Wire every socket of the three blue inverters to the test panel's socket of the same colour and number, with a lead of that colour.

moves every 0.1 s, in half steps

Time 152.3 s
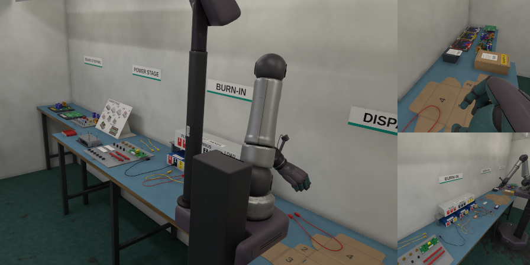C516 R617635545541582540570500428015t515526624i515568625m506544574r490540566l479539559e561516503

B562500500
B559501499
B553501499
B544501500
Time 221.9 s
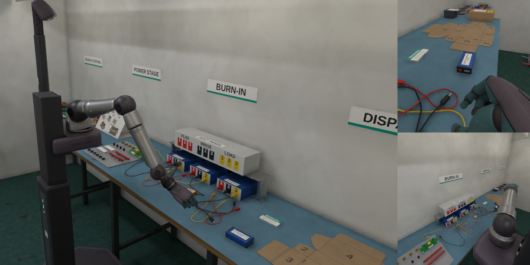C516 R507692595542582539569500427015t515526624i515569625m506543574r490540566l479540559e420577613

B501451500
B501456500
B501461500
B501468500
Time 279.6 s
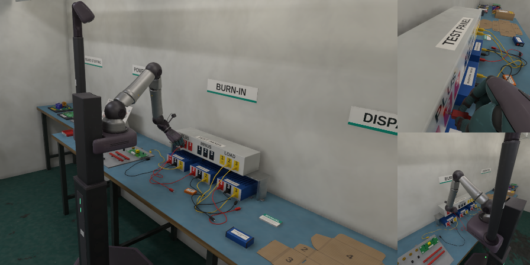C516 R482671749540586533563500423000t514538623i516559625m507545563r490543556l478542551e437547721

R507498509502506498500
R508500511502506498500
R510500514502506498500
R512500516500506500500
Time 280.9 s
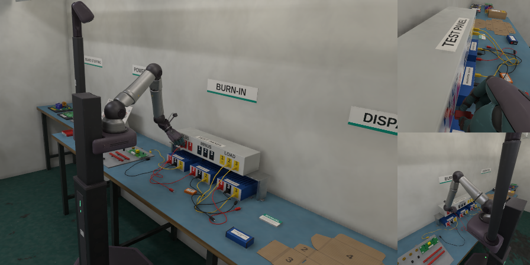C516 R483671751542586530558500419000t509541622i516561625m507545562r490543556l478542551e438548722

R496502499t501497500i500502500
R494502497t501496500i500503500
R488504486503492496500
R480506472505484495500t500498500
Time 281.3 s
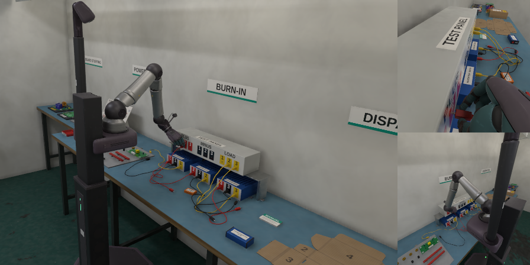C516 R483672751542585531560500420003t509537622i515565626m507545562r490543556l478542551e437548722

R474508463507478493500i500500499
R476508464507480493500
R482506475505486495500t503496501i500498500m500499505r500498504l501498504
Rt504495502i500499501m500499506l500499503
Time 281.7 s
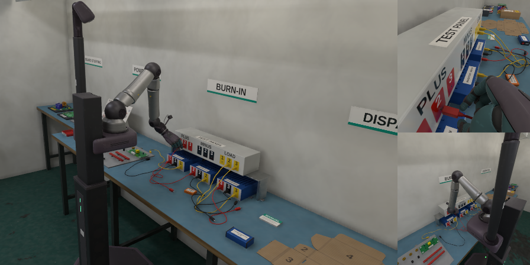C516 R479673746541582539568500427004t510535622i515564625m507544563r490543556l478541551e435547723

Rt504495502r500498507l501498506
Rt503497501m500498505r500500504l501499503
Rm500498504r500500504
Rm500499504l500500502
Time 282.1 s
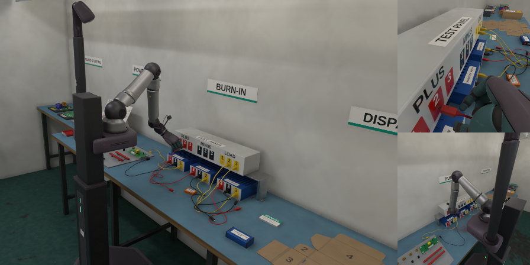C516 R479673746541582539569500428007t514530624i516564626m507542570r490541563l479539556e435547723

Rt501504500i501493499m499502504r500499503l500500503
R501500496
Ri500494500
Rt500503500i500496500
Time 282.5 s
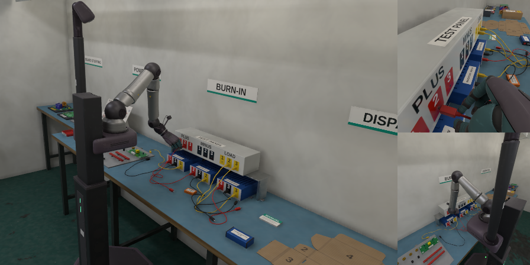C516 R479673746541582539569500428002t515534624i516558625m506544574r490540566l478539559e435547723

Rt500503500i500496500
Rt500503501i501494500
Rt500504500i500499500
Rt500503500i500500499
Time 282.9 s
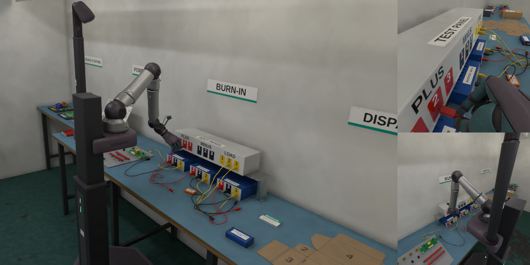C516 R479673745541582539569500427000t515536625i516555627m506544574r490540566l478539559e435547723

Rt501509497i502488496m500500499r500500499
Rt501517494i503481493m501500497r500500497l501500497
Rt502523491i504477490
Rt502525490i504475489m500500497r500500497
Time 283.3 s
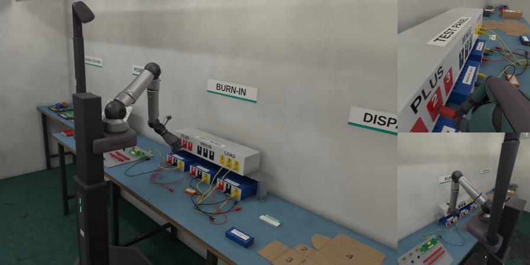C516 R479673745541582539569500427000t516536625i518552626m506544572r490540563l479539557e435547723

Rt502526489i503475488m500500497r500500497l501500498
Rm500500497l501500498
R502498500t503525490m500500497r500500497l500500498
R505498505m500500497r500500497l500500498
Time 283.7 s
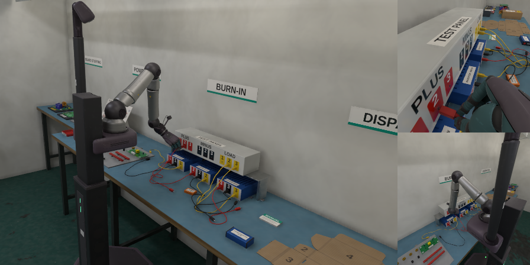C516 R479673745541582539569500427000t515537625i516552626m506544568r491540560l479539555e435547723

R509496510
R512496514m500500497r500501498l500501498
R515496519
R517496521502498498500m500500497
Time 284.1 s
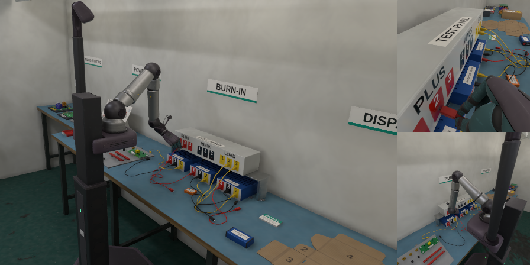C516 R479673746541583539569500427000t513538624i516553626m506544565r491541558l479540552e435548723

R520494526m500501498r499501499l500501499
R524494528
R524494528
Rr500501499l500501499
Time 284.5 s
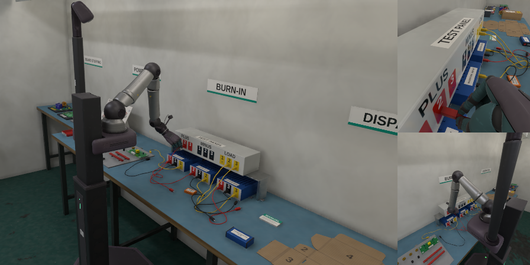C516 R480673747541583539569500427000t512539624i516554626m506545563r490541557l478541552e436548723

R516498525
hold
hold
R509498518i505473488r500501500
R504498513t504514494i503482492m500499502r500500501l500499501
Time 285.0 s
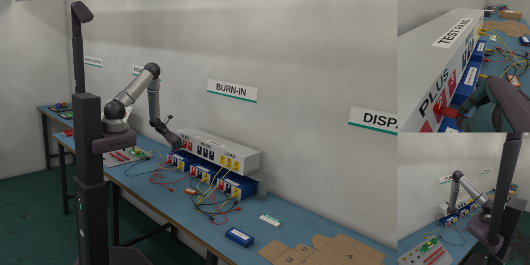C516 R480672747541583539568500427000t512539624i516554626m506545563r490542556l478542551e436548723

R497500506t503499499i500500498m500500506r500499506l501498505
R494500501t503488500i499512499m500499510l501497506
R494498499t502485501i499513499r500498508l501498507
R493494495t501487501i499512499r500499505
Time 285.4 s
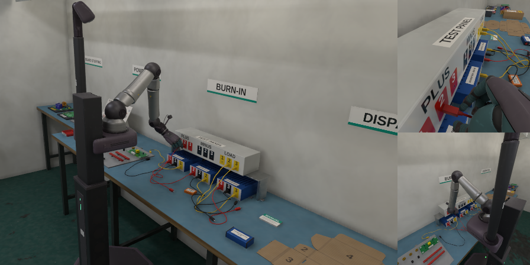C516 R479673748541582540569500428012t515528624i515566625m506544573r490540564l479539558e435547723

R486478484t500495500m500500502r500499503l500500502
R475464470500502500500t500499500i500501500r500500501l500500501
R456464444500510500500i500498500
R444478420500522500500
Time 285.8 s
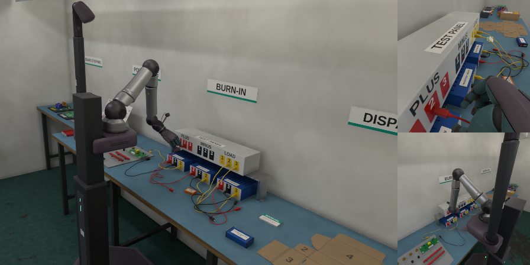C516 R475668742542582539567500426016t515526624i515569625m506544574r490540566l479539559e433543721

R447504400500544500500
R460524394500562500500
R473538392500576500500
R482544396500580500500
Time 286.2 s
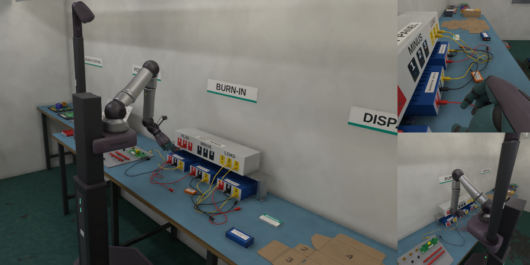C516 R468671725553582522538500408015t515526624i515568625m506544574r490540566l479539560e433544722

R486546396500582500500
R488546399500582502500
R488546399500582502500
R490546399500582502500
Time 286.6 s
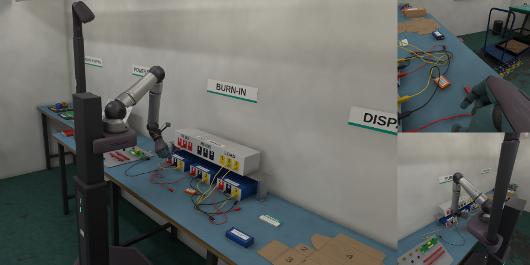C516 R467679707557582496492501400015t515526624i515568625m506544574r490540566l479539560e442552722

R492546399500582500500
R494546400500580500500
R496552398500578502500
R502560401500574502500
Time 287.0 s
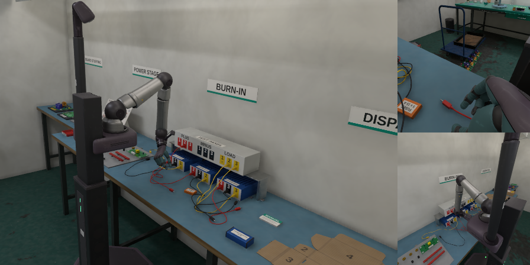C516 R465687690549582471449500414015t515526624i515568625m506544574r490540566l479539560e454560716

R507568410500564502500
R510570425500548500500
R511564443500530500500
R512554461502516500500
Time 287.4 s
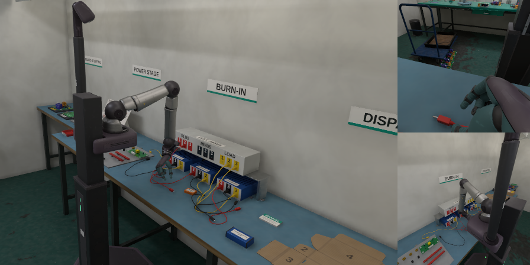C516 R467699677540582458428500431015t515526624i515568625m506544574r490540566l479539560e465571708

R507534479502508500500
R504518490
hold
R500500498
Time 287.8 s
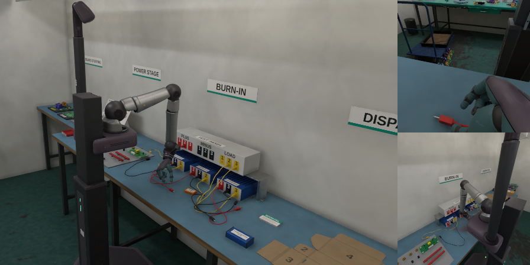C516 R468702675539582458426500433015t515526624i515568625m506544574r490540566l479539560e467575707

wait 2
R510510485500498500500t500502500
R521522473t501509498i501492498m500500498r500500499l500501499
R526538466498496500500t500502500i500498500m499500500r499500500l500501500
R525544472t501509498i501491498m500500498r500500498l500500499
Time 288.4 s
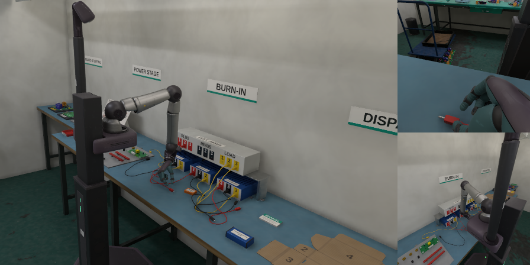C516 R470705672539582458427500432008t516531623i516564624m506544573r490540565l479539559e469577705

R515544482t500500501i500501500m500500501r500500501l500500501
R508536489t500509498i501492498m500500499r500500499l501500499
R501524494t500499500i500501501m500500501r500500501l501500500
Rt499494501i499504502m500500501l500500501
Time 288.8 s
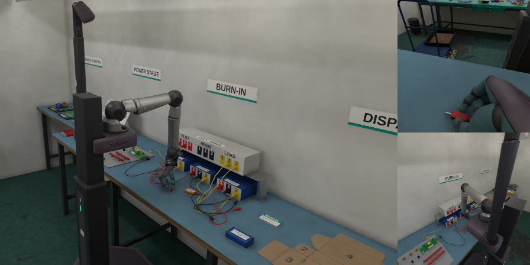C516 R472711670539582458428500431002t516535623i516560624m506543573r490540565l479539559e470584705

Rt499492502i499506502
Rm500500501
hold
R500500500t499496500
Rt499504500i500495500
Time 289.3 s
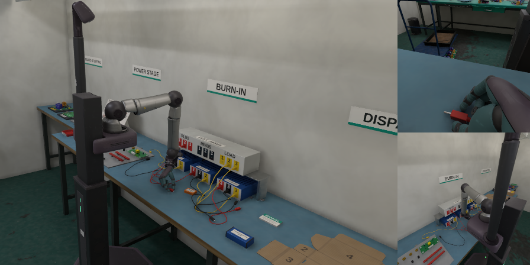C516 R472712670539582458428500431010t516529624i515566625m506543574r490540566l478539560e470584706

R500496500
Ri500494500
Rt499505500i500494500
Rt500504500i501494500
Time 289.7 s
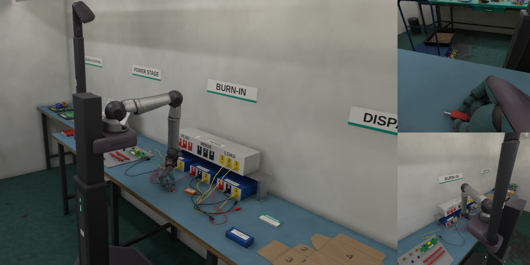C516 R472711670539582458428500431003t515533624i515560626m506543574r490540566l478539560e470584705

Rt500502500i500497500
R500490500t500506498i501493497m500500499l501500499
R500476500t501512496i502487495m500500497r500500497l501500497
R500462498t502517494i503483493
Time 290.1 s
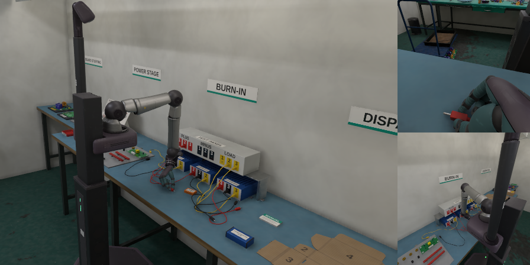C516 R473710670539582458428500431001t515534624i516558625m506544573r490540565l479539559e470583705

R498454498t502517494m500500497r500500497l501500497
R498458498t502517494i503483494m500500497r500500497l501500497
Rm500500497
Rm500500497r500500497l500500498
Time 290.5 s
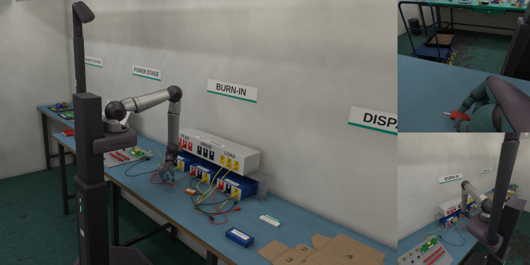C516 R472704670539582458428500431001t515535624i516557626m506544569r490540561l479539555e469576704

Ri503483493m500500497r500500497l500500498
hold
Rm500500497r500501498l500501498
R498496500500498500500
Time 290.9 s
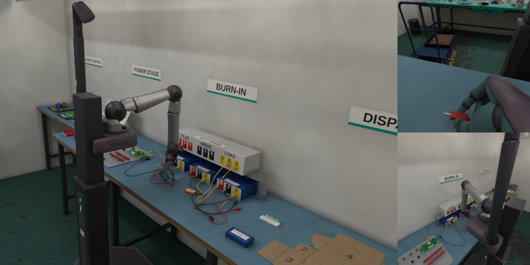C516 R472703670539582458428500431001t515535624i516557626m507544566r490540558l479540553e469576704

R494482513500490500500m500500497
R489464529500480500500m500501498r499501499l500501499
R484444550500470500500
R479428566500460500500
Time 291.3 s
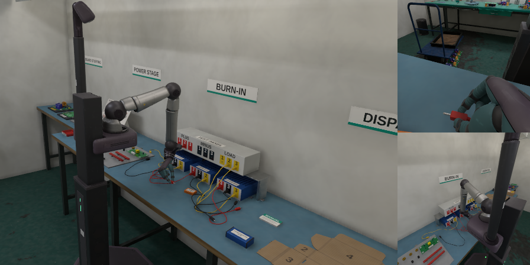C516 R471699674543582462434500425001t515535624i516557626m507545563r490541557l478541552e466571707

R477420581502450500500t503517494r500501499l500501499
R473418591502442500500
R471424601500436500500e412428555
R469432606500434502500e411438550
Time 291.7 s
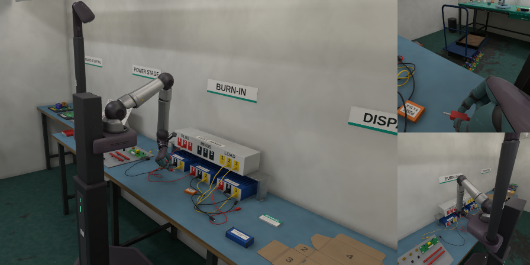C516 R468686689552582477460500408001t515535624i516557626m507545563r490542556l478542551e454558715

R470444611500430502500
R469454615500428502500
R469464615500426500500
R471472619500426500500
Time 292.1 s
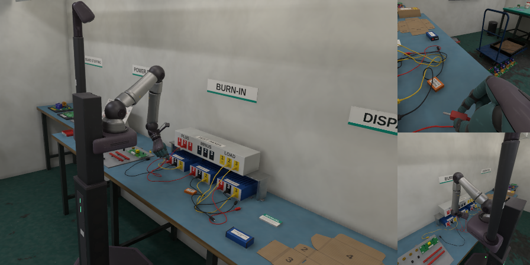C516 R463677710556583500500500400001t515535624i516557626m507545563r490542556l478542551e440551722

R471476619500424500500
R473478619500424502500
R478478620500426502500
R489480618500432502500
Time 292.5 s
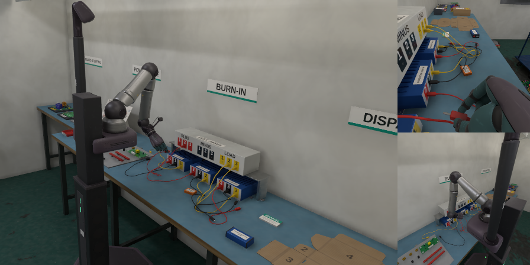C516 R458674731550584522542499409001t515535624i516557626m507545563r490542556l478542551e430547726

R513484609502448500500
R535488597502466500500
R550492577
R553496561
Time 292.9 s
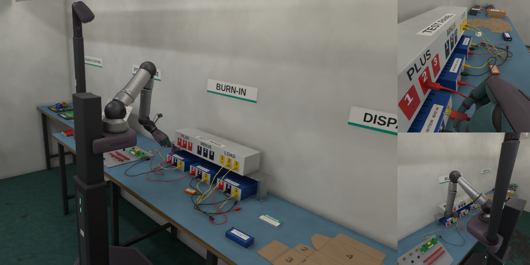C516 R462672749543584534562500422001t515535624i516557626m507545563r490542556l478542551e428547727

R546498544
R536498530
R522498516
hold
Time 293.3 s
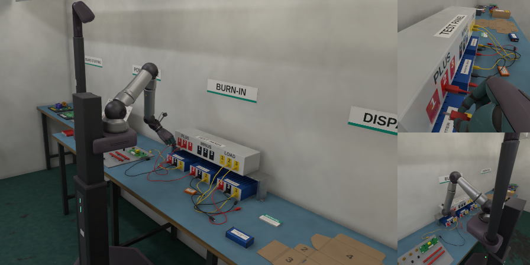C516 R469672755543584534563500422001t515535624i516557626m507545563r490542556l478542551e431548727

hold
hold
R506498503500496500500
R511498506
R515500508500496500500
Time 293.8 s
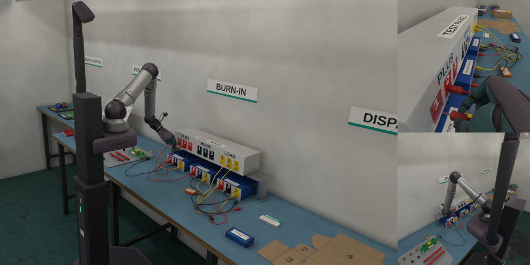C516 R470671756542584535564500423001t515535624i516557626m507545563r490542556l478542551e431548727

R513500506
R509500506
R509498506
R509498506
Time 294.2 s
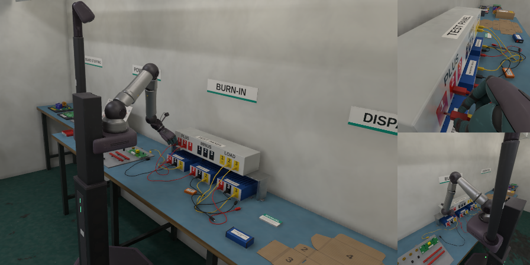C516 R472672758542584535565500424001t515535624i516557626m507545563r490542556l478542551e432549727

R509498506
R507498505
R507500505
R507500505
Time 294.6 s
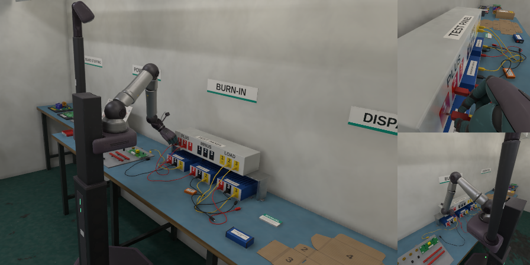C516 R472671758542584535564500423001t514535624i516558626m507545563r490542556l478542551e432549726

hold
hold
Rt506517494r500501500
hold
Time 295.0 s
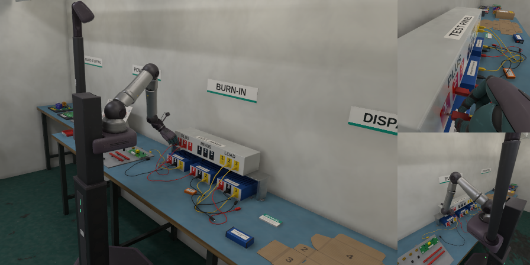C516 R473672758542584535564499423001t514536624i516558626m507545563r490542556l478542551e432549726

hold
Rt505525489i504475488
R502498502t506532484i506468483
R503498505502502500500t506533484i506467482
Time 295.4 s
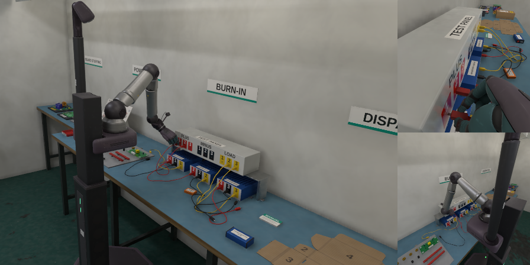C516 R473672759542584535564500423000t515536624i517558626m507545563r490543556l478542551e432549727

R505498507
R507498507500504500500t507532484
R509498510500506500500
R508500511500506500500
